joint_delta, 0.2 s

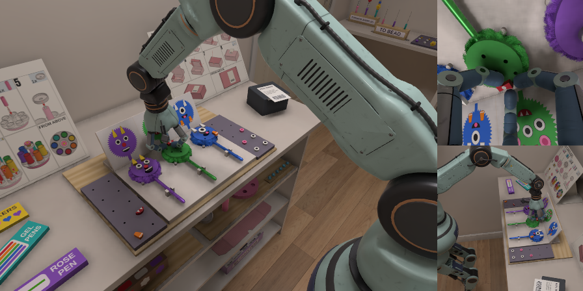R joints 4 45 80 -14 46 -16, 572 -88 53, 0 -18 -98, 93 36 -7, 17, tips 0 -18 133, 12 7 132, -15 9 132. Torso joints 272. Base. Camera 60 393 606, 44 -65 -62, -80 -59 4

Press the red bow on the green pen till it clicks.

R500498501500501500501t500501500i502502501m501499500 B500500500
